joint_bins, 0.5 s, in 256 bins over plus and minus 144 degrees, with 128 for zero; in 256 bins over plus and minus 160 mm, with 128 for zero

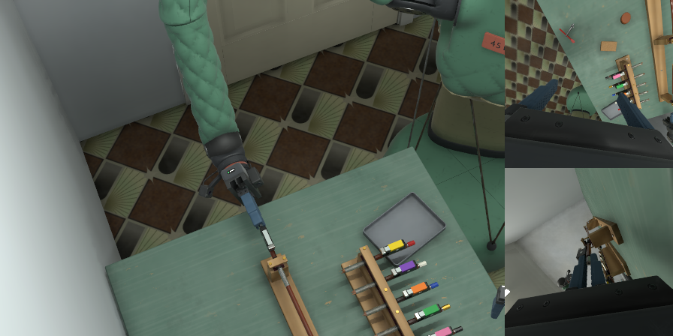R joints -32 129 -24 125 -89 -67 105, 621 -459 78, 79 61 0, -16 20 -97, 9. L joints 111 32 -92 94 108 -97 62, 789 77 316, 0 0 -100, 0 -100 0, 110. Torso joints 554. Camera 1332 -171 1693, -45 -18 -87, -27 96 -6

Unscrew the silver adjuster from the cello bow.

128 128 128 128 128 128 75 13 128 128 128 128 128 128 128 255 129
